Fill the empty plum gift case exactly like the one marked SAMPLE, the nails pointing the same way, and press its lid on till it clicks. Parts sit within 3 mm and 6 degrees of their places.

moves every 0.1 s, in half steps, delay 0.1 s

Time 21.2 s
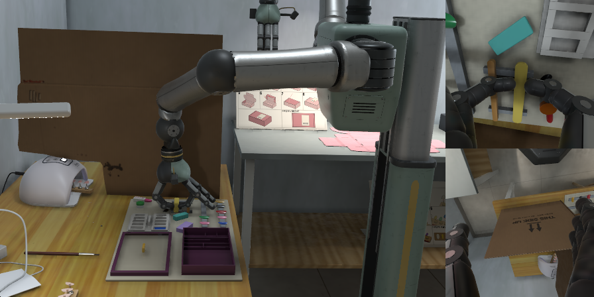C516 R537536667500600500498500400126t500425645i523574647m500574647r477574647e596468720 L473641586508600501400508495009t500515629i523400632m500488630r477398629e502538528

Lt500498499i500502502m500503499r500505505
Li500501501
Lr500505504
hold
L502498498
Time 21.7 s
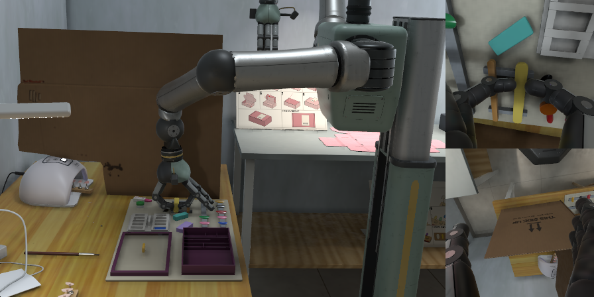C516 R537536667500600500498500400126t500425645i523574647m500574647r477574647e596468720 L473641586508600501400508495009t500515628i523403634m500489630r477404635e502538528

L502492498
L503484497500498500500
L507474485500486500500
L517470469498472502500e504474466
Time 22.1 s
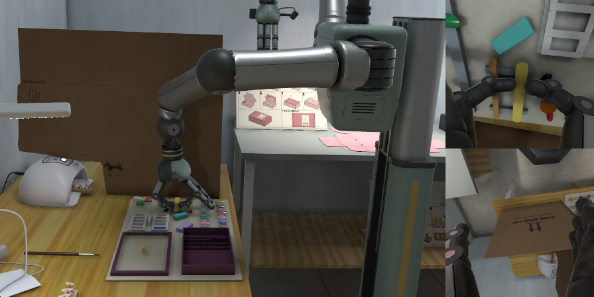C516 R537536667500600500498500400126t500425645i523574647m500574647r477574647e596468720 L474639586508600501401508493008t500515629i523403634m500489630r477406637e502536526

Re497498497 L530480447497456503500e513472443
L540490431498444502500e522488423
L547496420496432501500
L548494416496426501500
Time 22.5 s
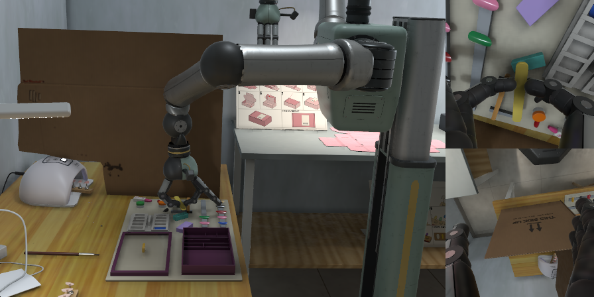C516 R537536667500600499498499400126t500425645i523574647m500574647r477574647e596468720 L480635574506600502409506458008t500515629i523403634m500489630r477406637e507533510

L551496413494424501500
L551494413494426499500
L550494415494426499500e548494423
Re499498496 L548494415494426499500e550478431
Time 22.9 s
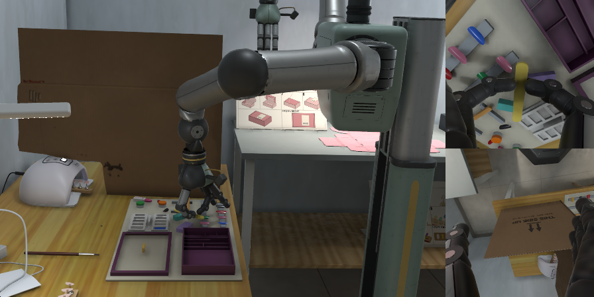C516 R537536667500600500498500400126t500425645i523574647m500574647r477574647e596468720 L491635555505600501447504415008t500515629i523403634m500489630r477406637e518534492

L544496422495430497500e551484440
L543498430497436497500
L536500442497450497500
L523498460497466497500
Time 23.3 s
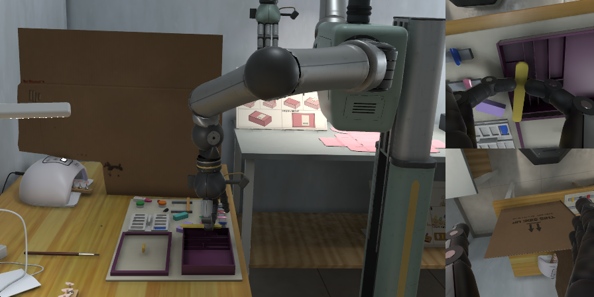C516 R537536667500600500498500400126t500425645i523574647m500574647r477574647e596468720 L501634539506600501495501400008t500515629i523403634m500489630r477406637e530532479

L513498480498482498500
hold
hold
hold
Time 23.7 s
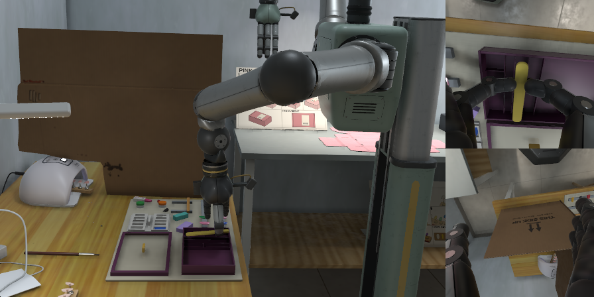C516 R537536667500600500498500400126t500425645i523574647m500574647r477574647e596468720 L503634535507600501506501400008t500515629i523403634m500489630r477406637e532533477

hold
hold
L500508500495502503500
L498518500491502504500
